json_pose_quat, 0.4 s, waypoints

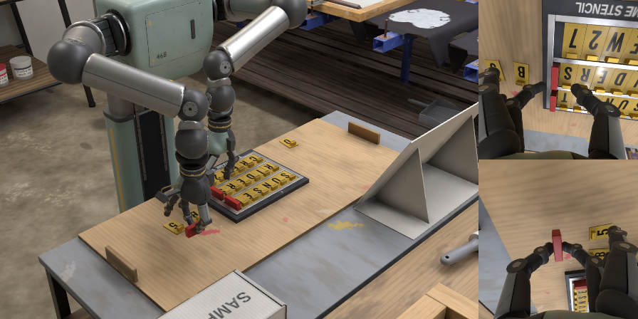R 568 -303 88, -5 -1 -100, -100 4 5, 7, tips 0 -14 144, 23 82 143, 0 11 146, -23 86 142. L 446 -123 85, 0 -9 -100, -1 100 -9, 40, tips 0 30 144, 23 -92 137, 0 -28 146, -23 -93 137. Base. Camera 1558 -1018 987, -65 57 -51, 67 74 -3
{"right": {"position": [0.568, -0.303, 0.088], "rotation": [0.022, 0.694, -0.720, -0.016], "gripper": 0.007, "thumb": [0.000, -0.014, 0.144], "index": [0.023, 0.082, 0.143], "middle": [0.000, 0.011, 0.146], "ring": [-0.023, 0.086, 0.142]}, "left": {"position": [0.446, -0.123, 0.085], "rotation": [0.001, -0.003, 0.999, -0.044], "gripper": 0.040, "thumb": [0.000, 0.030, 0.144], "index": [0.023, -0.092, 0.137], "middle": [0.000, -0.028, 0.146], "ring": [-0.023, -0.093, 0.137]}, "base": [0.000, 0.000, 0.000]}

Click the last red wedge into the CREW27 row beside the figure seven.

{"right": {"position": [0.477, -0.220, 0.088], "rotation": [0.029, 0.915, -0.402, -0.011], "gripper": 0.000, "thumb": [0.000, 0.006, 0.135], "index": [0.023, 0.082, 0.144], "middle": [0.000, -0.019, 0.129], "ring": [-0.023, 0.090, 0.139]}, "left": {"position": [0.446, -0.029, 0.104], "rotation": [-0.002, -0.003, 1.000, -0.030], "gripper": 0.060, "thumb": [0.000, 0.040, 0.144], "index": [0.023, -0.102, 0.130], "middle": [0.000, -0.038, 0.146], "ring": [-0.023, -0.102, 0.129]}}
